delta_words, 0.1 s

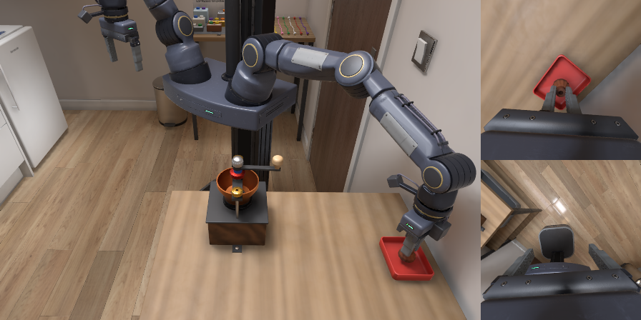R -340 372 970, 0 100 0, -79 0 61, 110. L 394 626 491, 0 100 0, 84 0 54, 18. Base. Camera 1500, 0 61 80, 100 0 0

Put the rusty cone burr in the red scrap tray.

R right 0 L down 14 tipaway 0 close 8 B500500500
